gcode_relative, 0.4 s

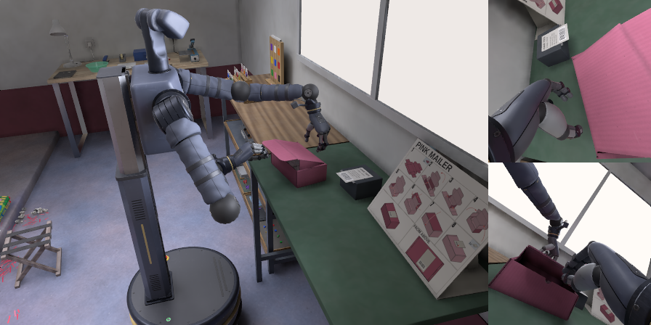R 405 -47 902, 89 12 -43, 43 6 90, 0, tips 15 38 125, 21 51 125, 4 51 126, -12 51 122, -28 60 109. L 645 18 880, -15 22 -96, -39 88 26, 61, tips 15 -9 124, 23 -85 125, 6 -85 125, -10 -40 66, -22 -39 60. Base. Camera 55 -1359 1601, 18 86 -47, 97 -23 -6

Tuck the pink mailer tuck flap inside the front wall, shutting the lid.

T1 G91 G1 X0.2 Y-1.2 Z9.8 A-0.3 B-0.2 C1.4 S0.0
T1 M100 (thumb) 0.9 12.9 -4.7
T1 M100 (index) -0.4 -7.4 -2.6
T1 M100 (middle) 0.0 -4.2 -2.2
T1 M100 (little) 0.9 -5.9 0.0
T2 G91 G1 X-14.1 Y-0.2 Z-19.3 A0.1 B-0.1 C0.7 S60.9
